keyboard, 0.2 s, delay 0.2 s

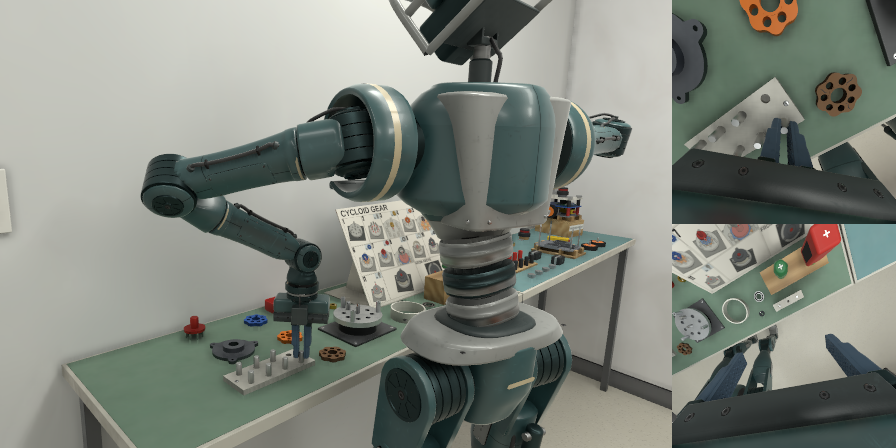R 378 178 1285, 1 100 0, 87 0 50, 110. L -62 468 949, 0 100 0, 100 0 -7, 10. Base. Camera 503, 0 20 98, 100 -2 0

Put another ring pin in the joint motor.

L> d6 r21 w13 e1 x10
